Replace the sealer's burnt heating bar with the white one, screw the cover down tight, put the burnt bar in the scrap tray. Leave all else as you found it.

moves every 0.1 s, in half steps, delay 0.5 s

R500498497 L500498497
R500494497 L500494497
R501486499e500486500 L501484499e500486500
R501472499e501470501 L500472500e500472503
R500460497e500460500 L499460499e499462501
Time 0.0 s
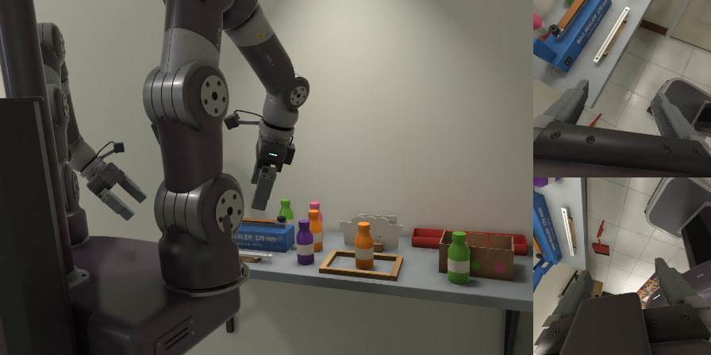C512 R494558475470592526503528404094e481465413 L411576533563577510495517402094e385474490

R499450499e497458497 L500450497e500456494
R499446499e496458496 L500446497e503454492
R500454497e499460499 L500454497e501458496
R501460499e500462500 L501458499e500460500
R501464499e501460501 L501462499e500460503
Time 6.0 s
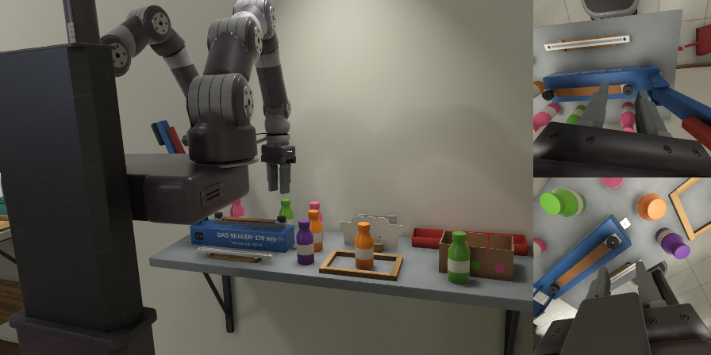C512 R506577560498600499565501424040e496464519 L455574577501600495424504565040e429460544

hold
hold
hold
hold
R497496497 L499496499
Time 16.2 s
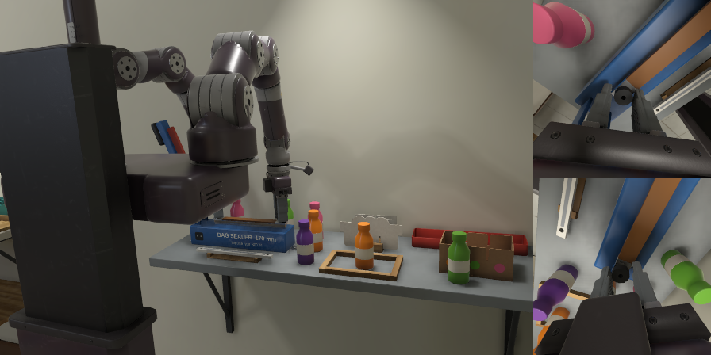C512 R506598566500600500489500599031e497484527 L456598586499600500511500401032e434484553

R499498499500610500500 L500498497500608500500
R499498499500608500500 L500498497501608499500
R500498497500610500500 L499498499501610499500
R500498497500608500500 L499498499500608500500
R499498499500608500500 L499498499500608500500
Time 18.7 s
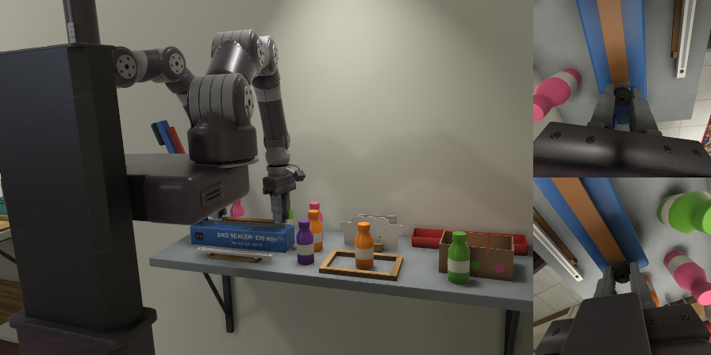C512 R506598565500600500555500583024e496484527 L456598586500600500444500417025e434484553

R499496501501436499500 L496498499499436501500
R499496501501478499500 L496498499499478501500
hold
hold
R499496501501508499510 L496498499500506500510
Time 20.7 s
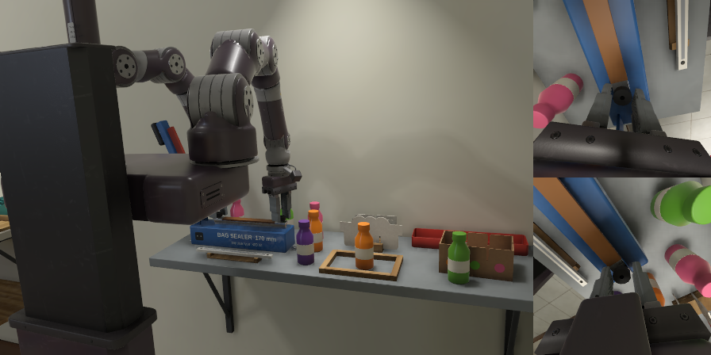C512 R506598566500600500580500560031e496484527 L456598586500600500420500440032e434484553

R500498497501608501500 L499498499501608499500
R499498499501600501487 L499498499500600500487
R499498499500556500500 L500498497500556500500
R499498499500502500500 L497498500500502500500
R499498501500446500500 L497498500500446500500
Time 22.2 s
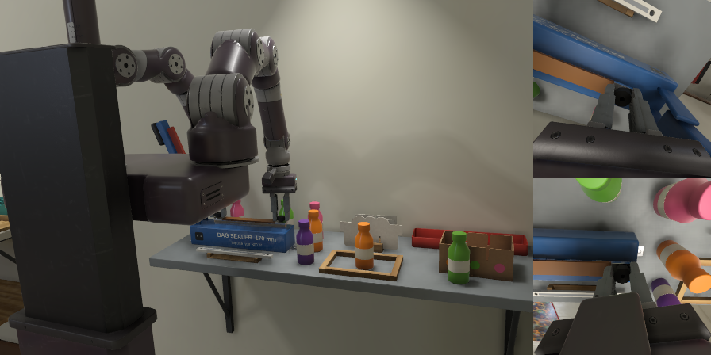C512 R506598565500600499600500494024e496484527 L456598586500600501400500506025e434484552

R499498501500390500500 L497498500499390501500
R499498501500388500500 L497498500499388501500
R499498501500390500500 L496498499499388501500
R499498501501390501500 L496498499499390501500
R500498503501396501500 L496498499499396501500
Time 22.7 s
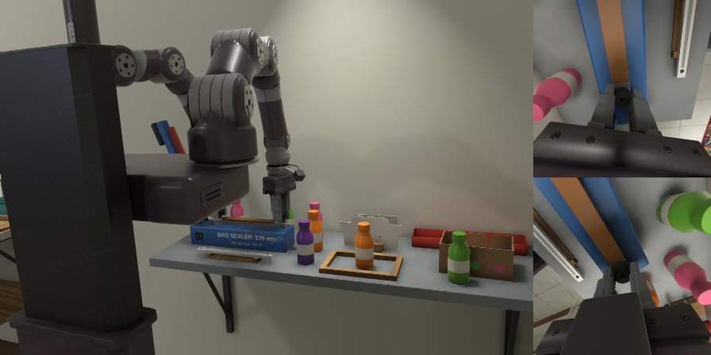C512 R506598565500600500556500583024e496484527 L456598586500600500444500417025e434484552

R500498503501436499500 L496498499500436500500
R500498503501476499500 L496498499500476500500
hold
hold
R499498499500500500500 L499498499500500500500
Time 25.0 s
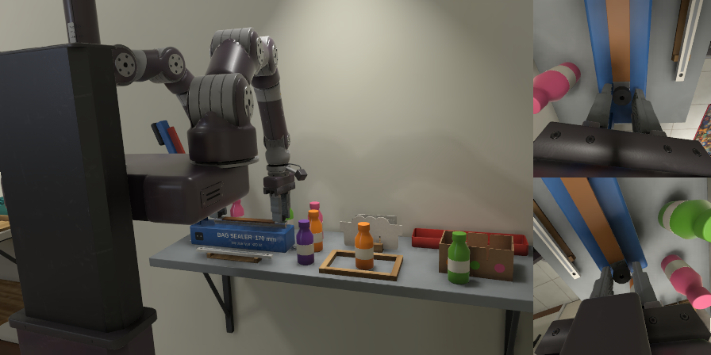C512 R506598566500600500566500575031e496484526 L456598586500600501435500424032e434484552

R499498499501610501500 L500500497500608500500
R499498499501608501500 L499500499500608500500
R499498499500600500487 L499498499500602500487
R499498499500554500500 L499498499500554500500
R499498501500500500500 L499498499500500500500
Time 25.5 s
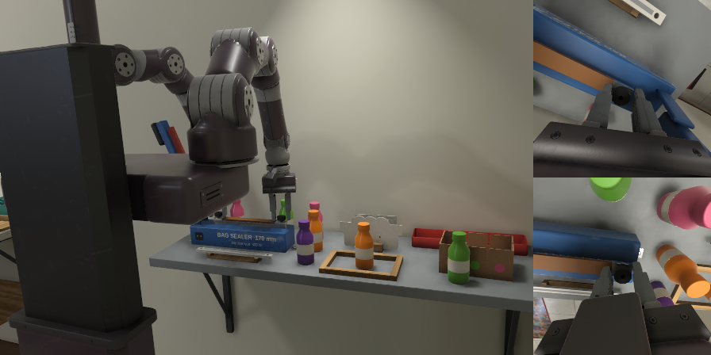C512 R506598566500600500598499482031e496484526 L456598586500600500402500518032e434484552

R499498501500448500500 L499498499500448500500
R499498501501408499500 L497498500500410500500
R499498501501392499490 L497498500500394500490
R499498501500390500500 L497498500500392500500
R499498501500390500500 L497498500500390500500
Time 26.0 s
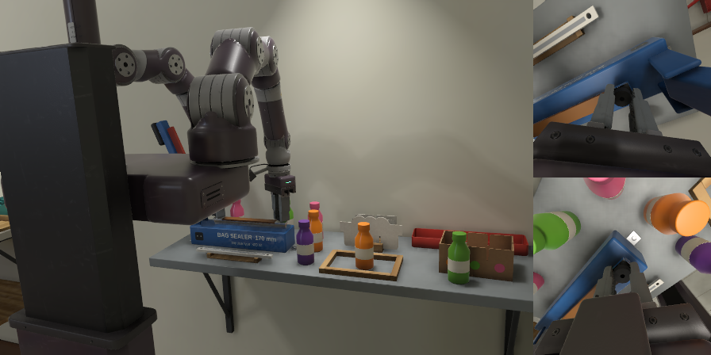C512 R507598565500600500550500413024e496484526 L456598586500600500450500587025e434484552

R499498501501390501500 L497498500500390500500
R499498501501390501500 L497498500500390500500
R499498501500390500500 L497498500500392500500
R499498501500390500500 L497498500499392501500
R499498501500390500500 L497498500499390501500
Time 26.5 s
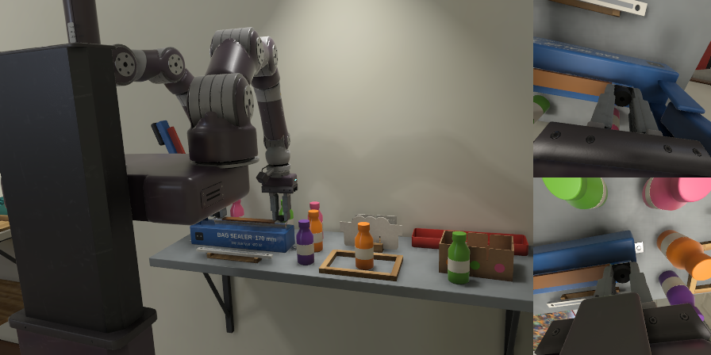C512 R506598565500600500596500473024e496484526 L456598586500600500404500526025e434484552

R499498501500390500500 L497498500500390500500
R499498501501390501500 L497498500500392500500
R499498501501390501500 L496498499499390501500
R499498501501390499500 L496498499499390501500
R499498501501390499500 L496498499500390500500
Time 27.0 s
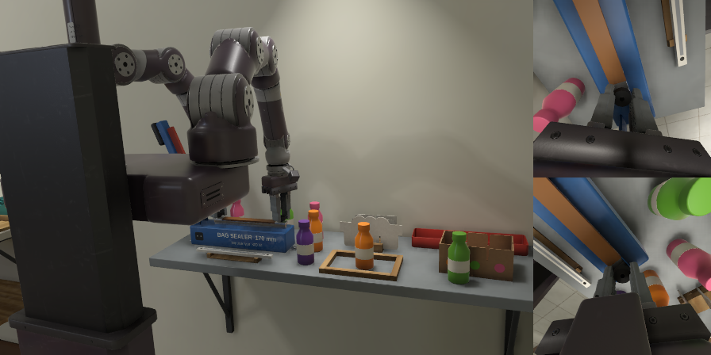C512 R506598565500600500572500570024e496484526 L456598586500600501428500430025e434485552

R499498501500398500500 L496498499500398500500
R500498503503436500500 L496498499497438500500
L496498499499478499500
R500498503501496499500
hold
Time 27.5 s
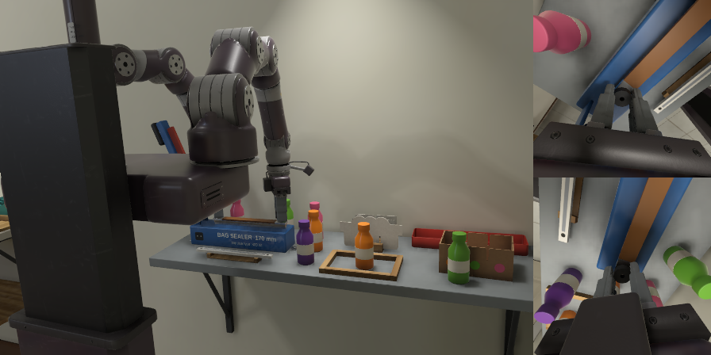C512 R506598565500600500476500597024e496484526 L456598586500600500524501403025e434485552

hold
R499498499500500500500
hold
hold
hold
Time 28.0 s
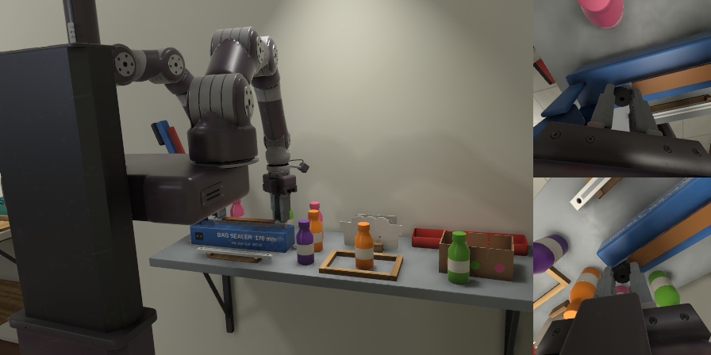C512 R506598565500600499433500575024e496484526 L456598586500600500567500426025e434485552

R499498501500508500510 L496498499499508501510
R499498501501522499507 L496498499499522501507
R500498500501556499500 L499498499500558500500
R499498499500590500500 L499498499500592497500
R499498499501606501500 L500498497499606499500
R499498499500608500500 L500498497500608500500
R500500497500608500500 L500498500501608499500
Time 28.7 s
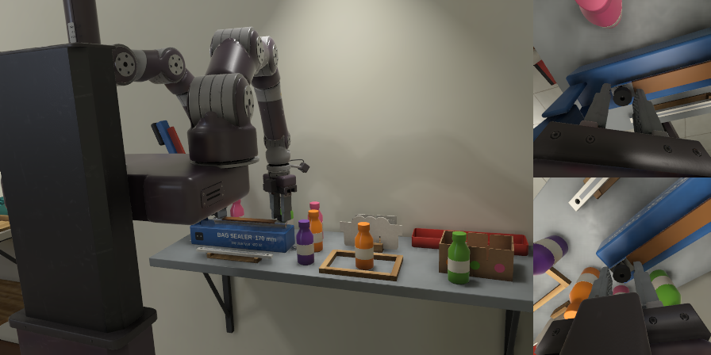C512 R506598566500600499435500576034e496484526 L456598586499600500566501425035e434485552

R500500497500608500500 L499498499501608499500
R500498497500610500500 L499496499500610500500
R499498499500608500500 L499496499500608500500
R497498497500608500500 L499498499500608500500
R497498497500610500500 L500500497500610500500
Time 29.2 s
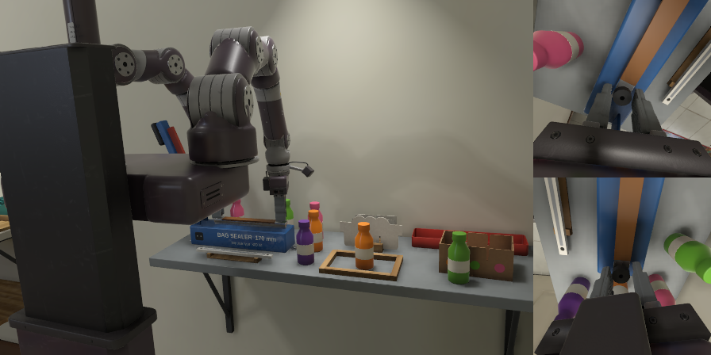C512 R506598566500600500519500598031e496484526 L456598586500600500481500402032e434485552

R500498497501610501500 L500498497500610500500
R500498497501608501500 L499498499501608499500
R499498499499608501500 L499498499501608499500
R499498499499608501500 L499498499500608500500
R499500499500610500500 L499498499500610500500
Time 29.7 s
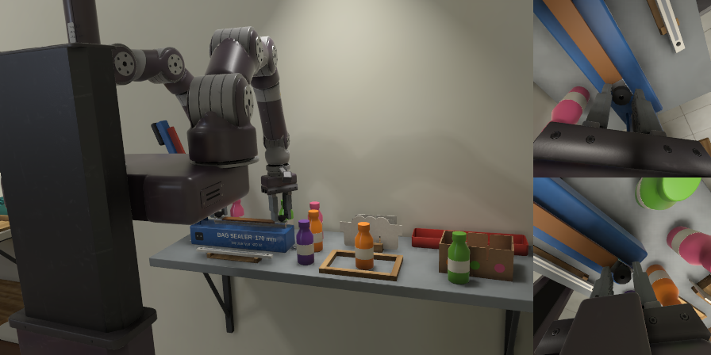C512 R506598566501600500594499533031e496484526 L456598586500600500406500467032e433484552

R499500499500600500487 L499498499500600500487
R499498499500554500500 L500498497500554500500
R499498501503502500500 L500498497500502500500
R499498501501448499500 L497498500500448500500
R499496501500408500492 L497498500500408500500
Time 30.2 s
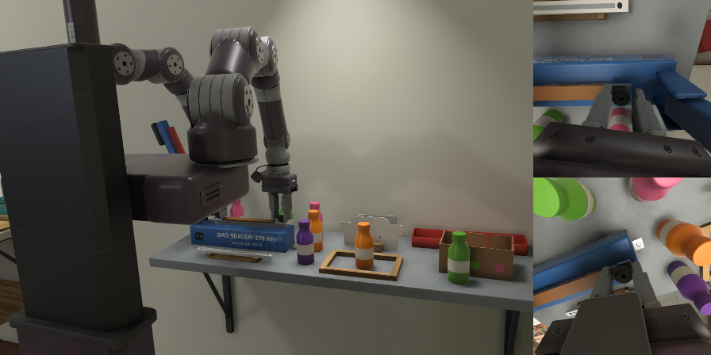C512 R506598566500600500576500435031e496484526 L456598586501600500424500565032e433484552

R499496501500390500500 L497498500500392500492
R499496501501390499500 L497498500500390500500
R499496501501390501500 L497498500500390500500
R499496501500390500500 L497498500499390501500
R499496501501390499500 L497498500499388501500
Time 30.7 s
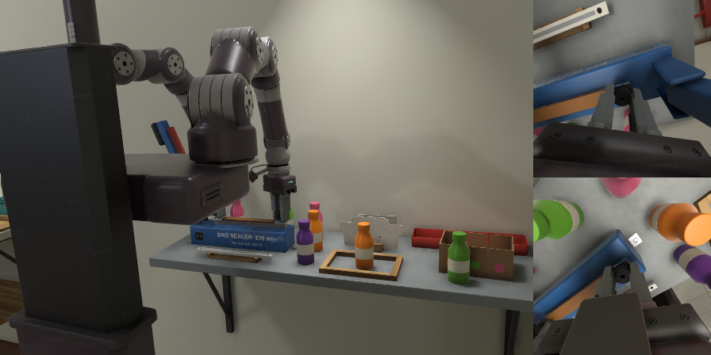C512 R506598565500600500570499429024e496485526 L456598586500600500429500571025e433484552

R499496501503390500500 L497498500500388500500
R499496501501390501500 L497498500501390501500
R499496501501390499500 L497498500499390501500
R499496501501390499500 L497498500499390501500
R499496501501388499500 L497498500500390500500
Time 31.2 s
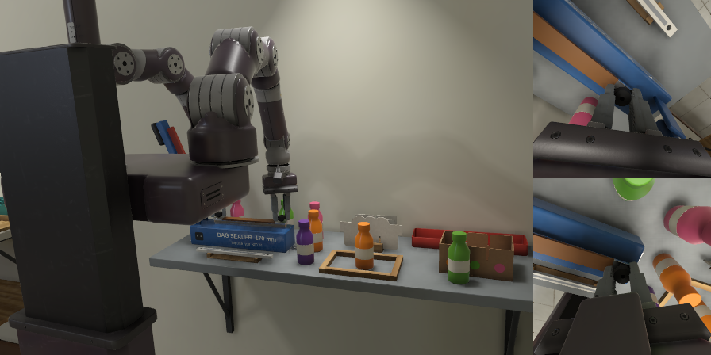C512 R506598565500600499597500525024e496485526 L456598586500600500403500475025e433484552

R499496501501390499500 L497498500500390500500
R499496501501392499500 L496498499499390501500
R499496501503392500500 L496498499500390500500
R499496501501398501500 L496498499500398500500
R499496501501436499500 L496498499499436501500
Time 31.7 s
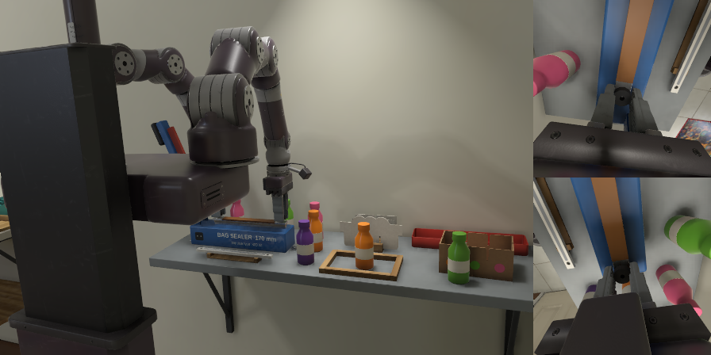C512 R506598565500600500527500596024e496484526 L456598586500600500473500404025e434485552

R499496501503478500500 L496498499500476500500
L496498499500496500500
hold
L499498499500500500500
hold
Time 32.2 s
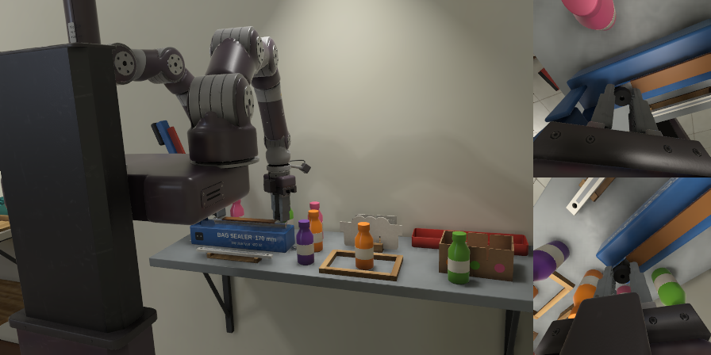C512 R506598565500600499436500577024e496484526 L456598586500600500563500423024e433484552

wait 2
R499496501500508500510 L497498500500508500510
R499496501500522500507 L496498499500522500507
R499496501503558500500 L496498499500556500500
R499498499501592499500 L499500499500590500500
R500498497500606500500 L500498497500606500500
R499498499500608500500 L500498497500610500500
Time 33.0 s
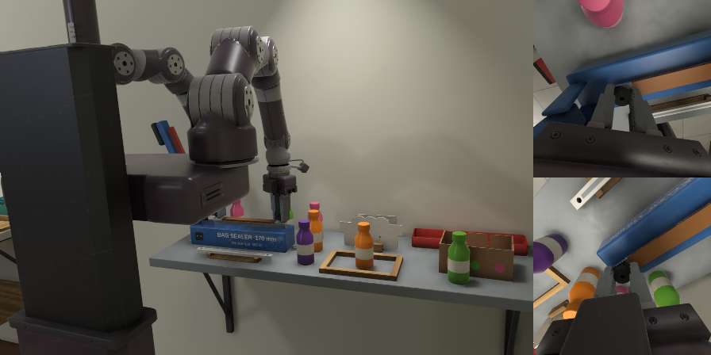C512 R506598565500600500433500574024e496484526 L456598586500600500567500426024e434484552

R499498499500608500500 L499498499500608500500
R499498499500610500500 L499498499501608499500
R500498497500610500500 L499498499501610499500
R500498497500608500500 L499500499500610500500
R499498499500608500500 L500498497500608500500
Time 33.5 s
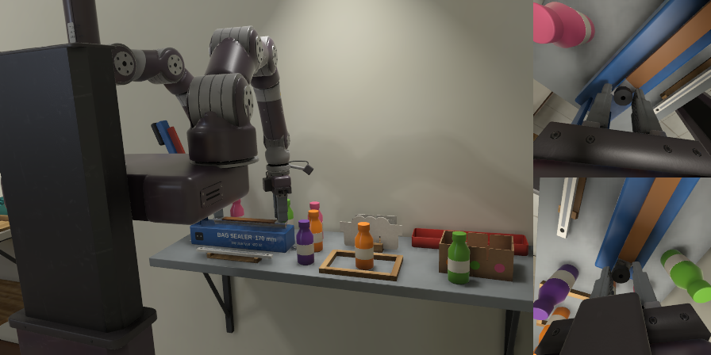C512 R506598566500600500489500599031e496484526 L456598586499600500511500401031e433485552

R499498499500608500500 L500498497500608500500
R499498499501608501500 L499498499500608500500
R500498497501608501500 L499498499500608500500
R500498497500610500500 L499498499500608500500
R499498499500610500500 L500498497500610500500
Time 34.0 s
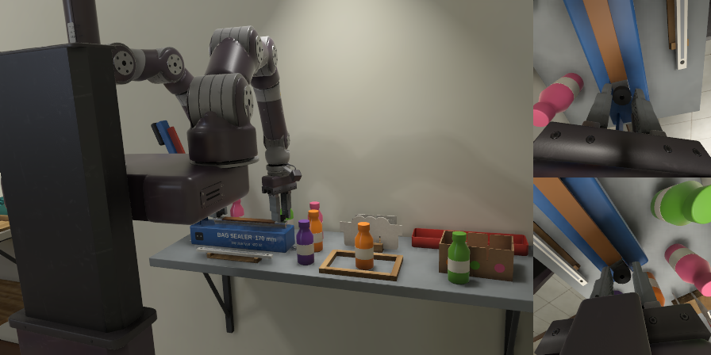C512 R506598566501600500580500560031e496484526 L456598586500600501420500440031e433484552

R499498499500608500500 L500500497500610500500
R499498499500598500488 L499500499501598499488
R499498499500556500500 L499498499501554499500
R497498500501502501500 L499496499500502500500
R497498500501446501500 L499496499500448500493
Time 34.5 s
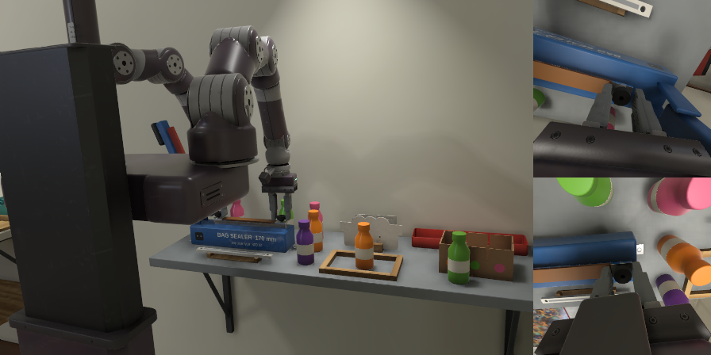C512 R506598566500600500596500472031e496484526 L456598586500600500404500528031e433484552

R497498500500408500493 L497496500500408500500
R497498500500394500504 L497496500500394500500
R497498500501390501500 L497496500500390500500
R499498501500390500500 L497496500499392501500
R499498501500390500500 L497496500499390501500
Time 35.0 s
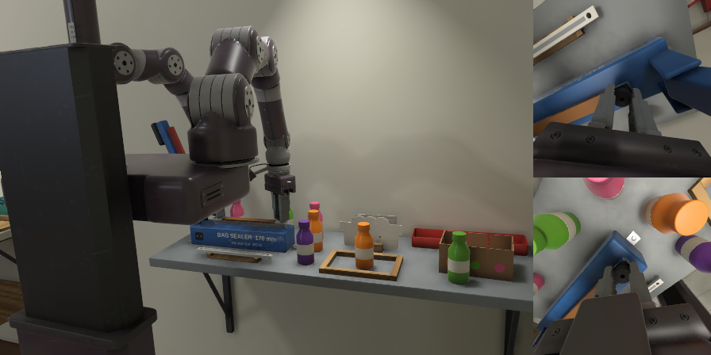C512 R507598565500600500553499415023e496484526 L456598586500600500447500585024e433485552

R499498501501392501500 L497496500500390500500
R499498501501392501500 L497496500500392500500
R500498500500392500500 L497496500499392501500
R500498500500392500500 L497496500499390501500
R500498500501392499500 L497496500500390500500
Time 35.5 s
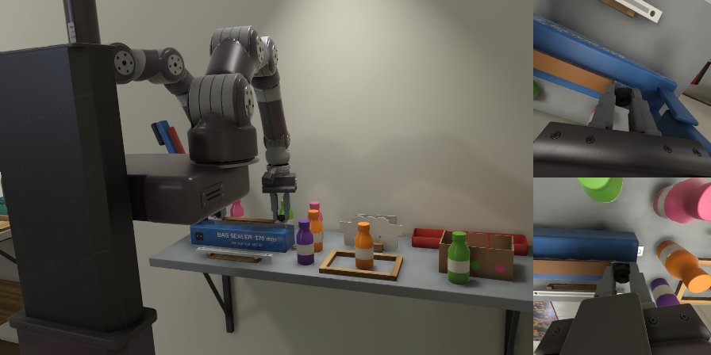C512 R506598565500600500600500495023e496484526 L456598586500600500400500506023e433485552

R499498501501390499500 L496496499500390500500
R499498501500390500500 L496496499499390501500
R499498501500392500500 L496496499499390501500
R500498503501392499500 L496496499500390500500
R500498503503400500500 L496496499500400500500
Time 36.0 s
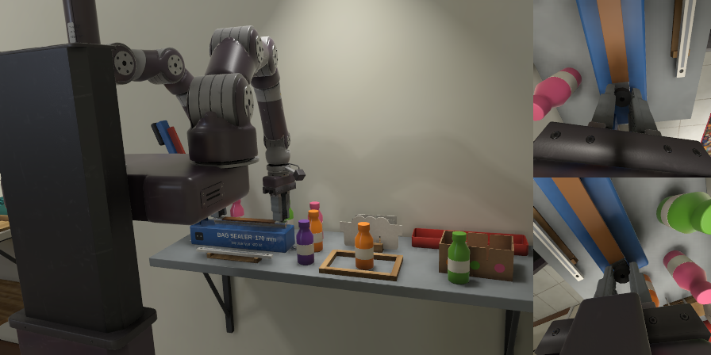C512 R506598565500600500556500583023e496484526 L456598586500600500444500417023e434485551

R500498503503436500500 L496496499500436500500
R500498503501478499500 L496496499500476500500
hold
R500498503503500500500
hold
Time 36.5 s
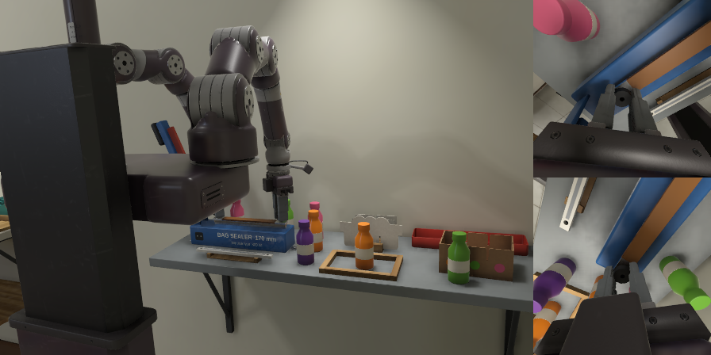C512 R506598565500600499457501590023e496484526 L456598586500600500543501410023e434485551

hold
R499498499500500500500 L499498499
hold
hold
hold
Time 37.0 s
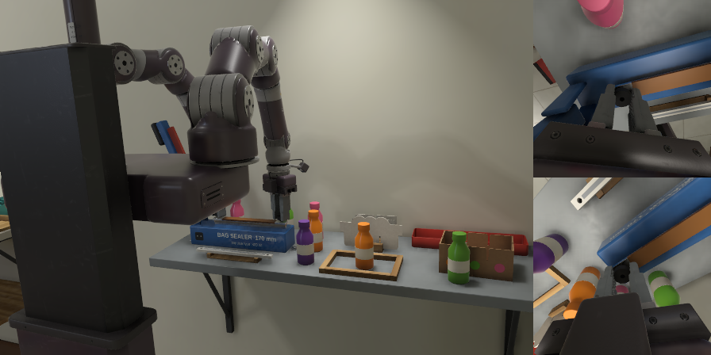C512 R506598565500600499433500574023e496484526 L456598586499600501567501426023e434485551

R499498501500510500510 L496498499500508500510
R500498503503524500508 L496496499499522499508
R499498501503558500500 L497496500499556499500
R499498499500590500500 L499498499500592500500
R499498496499604501500 L500498497500606500500
R500498497500608500500 L500498497500608500500
R499498499500610500500 L500498497501608499500
R499498499500610500500 L499498499501610499500
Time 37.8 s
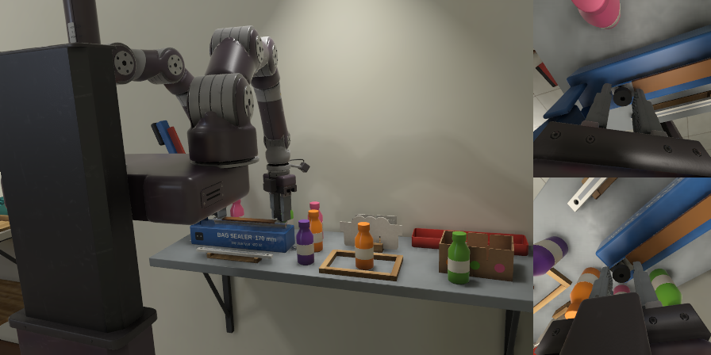C512 R506598566500600500439500579031e496484526 L456598586500600500561500421031e433485552

R499498499500610500500 L499498499500610500500
R499498499500608500500 L499498499500608500500
R500498497500608500500 L499498499500608500500
R500498497500608500500 L499498499500608500500
R499498499500608500500 L500498497500608500500
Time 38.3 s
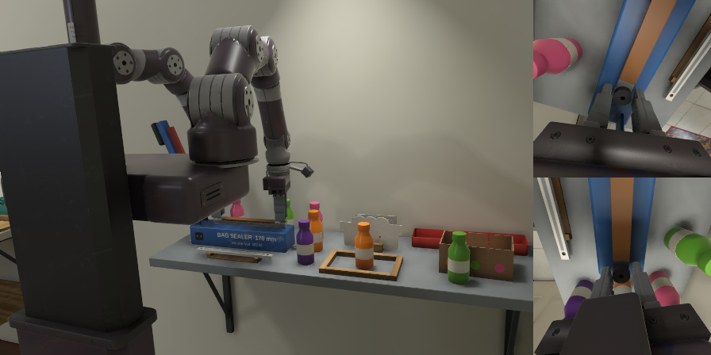C512 R506598566500600500529500596031e496484526 L456598586500600500471500404031e433485551

R499498499500610500500 L500498497500610500500
R500498497501608501500 L499498499501610499500
R500498497501608501500 L499498499501608499500
R499498499500610500500 L499498499500608500500
R499498499500598500488 L500498497500598500488
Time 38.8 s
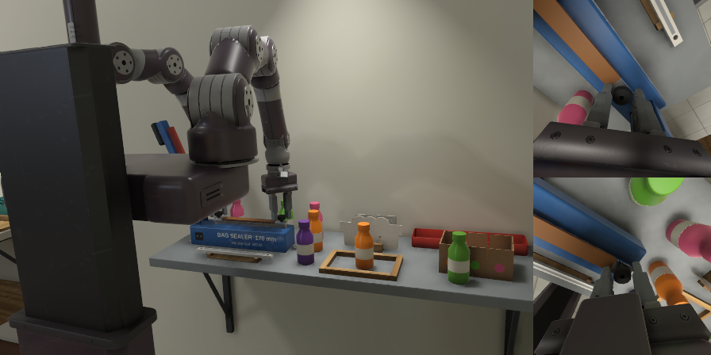C512 R506598566501600500597499523031e496484526 L456598586500600500403500477031e433484551

R499498499500554500500 L499498499500556500500
R497498500501500501494 L499498499500500500493
R497498500501448501500 L497498500500446500500
R497498500500408500494 L497498500500408500500
R497498500500392500500 L497498500500392500504
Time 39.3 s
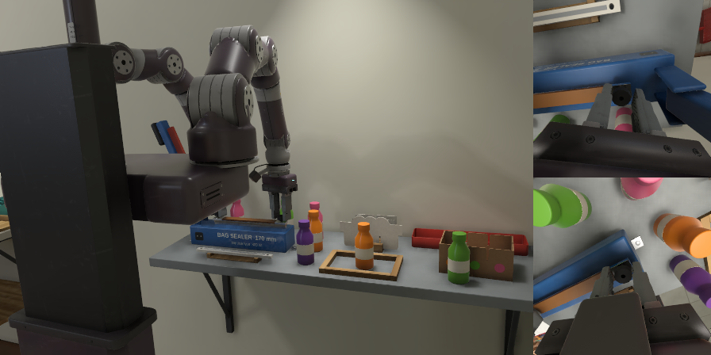C512 R506598566500600500569500427031e496484526 L456598586500600500431500572031e433484551

R497498500500392500500 L497498500500390500500
R499498501500390500500 L497498500500390500500
R499498501500390500500 L497498500499390501500
R499498501500392500500 L497498500499390501500
R500498500500392500500 L497498500500390500500
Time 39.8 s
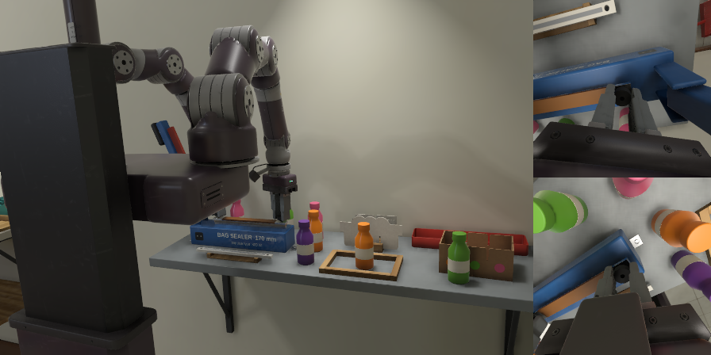C512 R507598565500600500578500437023e496484526 L456598586501600500422500563023e433484551

R500498500500392500500 L497496500500390500500
R500496500500392500500 L497496500500390500500
R499496501501390501500 L497496500500390500500
R499496501501390501500 L497494500499390501500
R499494501501392499500 L496494499499390501500
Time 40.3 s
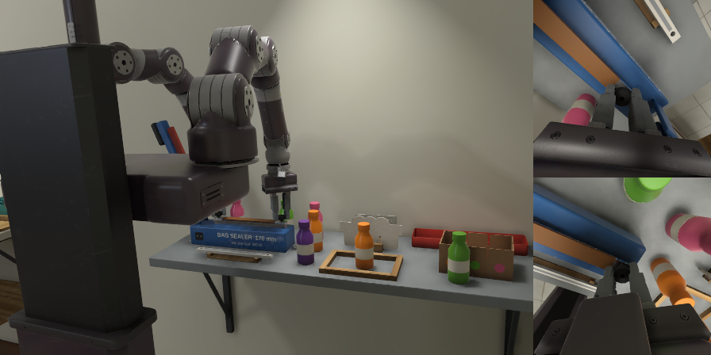C512 R506598565500600500594500535023e496484526 L456598586500600500406500465023e433485551

R499494501501392499500 L496494499500390500500
R500494500500392500500 L496492499500390500500
R499494501501398501500 L497496500499398501500
R499496501503438500500 L497498500499438501500
R499498501503478500500
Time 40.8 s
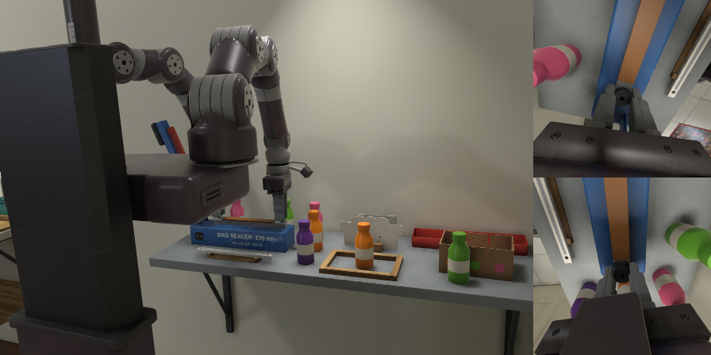C512 R506598565500600500517500599023e496484526 L456598586500600500483500402023e433485551

hold
L499498499500500500500
hold
R499496501 L497496497
R500488500500506500500 L497490497500504500500
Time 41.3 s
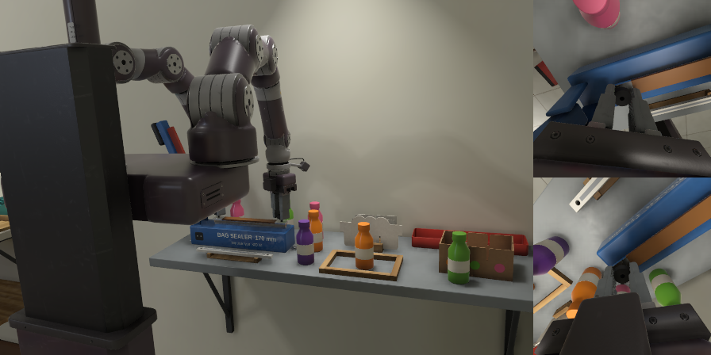C512 R506597565500600500434500575023e496484525 L456597586500600499566500425023e433484551

R500480500500514500500 L497484497500514500500
R497484497501538499500 L497486494500540500500
R496494490500564500500 L496494490500566500500
R496498487500584500500 L496498490501584499500
R497498489500596500500 L496498490501596499500
R496498490497600500500 L496498490500600500500
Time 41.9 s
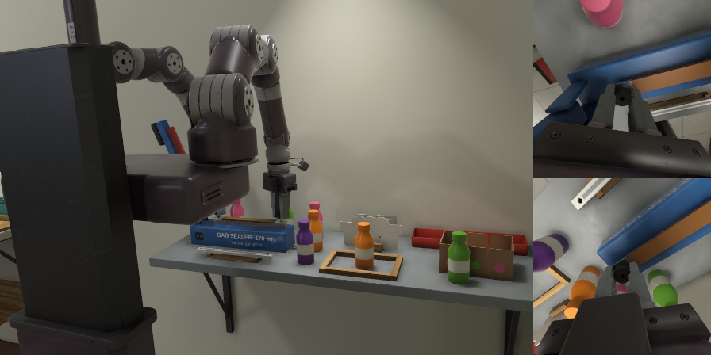C512 R506596566499600500434500575023e496483525 L456596586500600499566500425023e433483551

R495498489497600500500 L496498490500598500500
R495498489500600500500 L495498489500600500500
R497498489500602500500 L495498489500600500500
R497498489500602500500 L495498489499600499500
R495498489500600500500 L496498487499600499500
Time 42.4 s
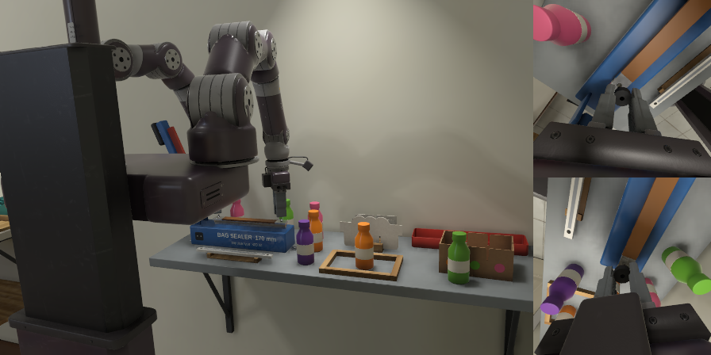C512 R506594564500600501491499600023e496481524 L455595584500600500507500400023e432481550

R495498489500600500500 L495498489501600499500
R496498490499600501500 L496498490501600499500
R496498490499594501500 L496498490500594500500
R496500490500582500500 L496500490500580500500
R497508491500562500500 L496508493500560500500
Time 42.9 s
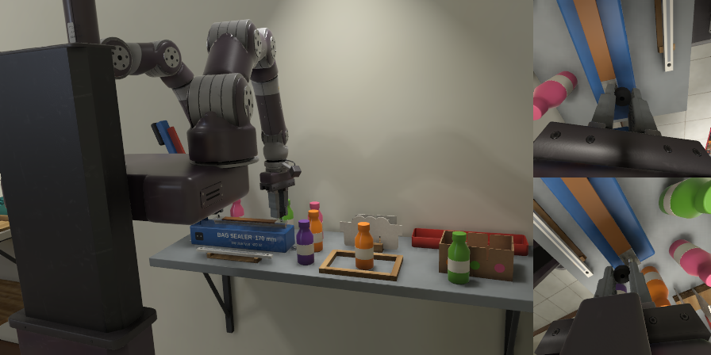C512 R505594561500600500577500564023e495479523 L454595582500600500423500437023e432480549

R497518494500540500500 L497518494500540500500
R500528497500520500500 L499528496500520500500
R500534497 L499534499
R499528499 L500530500
R499520499501500499500 L499520499
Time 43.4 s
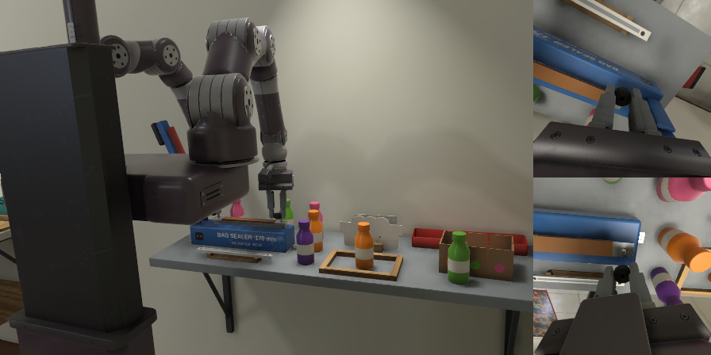C512 R504594559500600499598500480023e495479523 L453595579500600500402500520023e432479548

R499510496 L499508499
hold
R499498499
hold
R500498500
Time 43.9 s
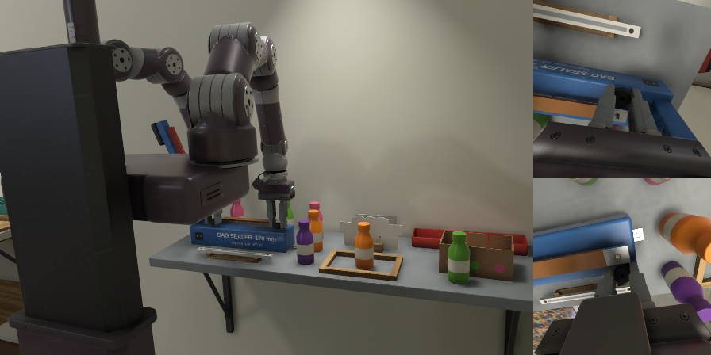C512 R504602559499600499592500462023e495484525 L453602579500600499407500538023e433485550

hold
R499498499500500500515 L500500497500500500515
hold
L499498499
hold
